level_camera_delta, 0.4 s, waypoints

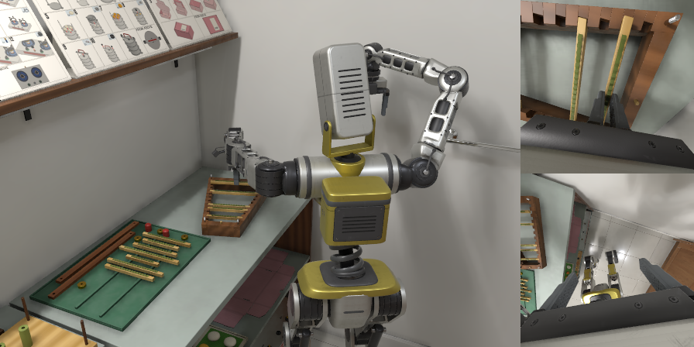R 370 526 1634, 0 100 0, 100 0 7, 110. L -108 893 1843, 1 100 0, 14 0 99, 11. Base. Camera 960, 0 42 91, 100 1 0

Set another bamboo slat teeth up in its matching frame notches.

R500500500 L502506500500500500489 B501500500
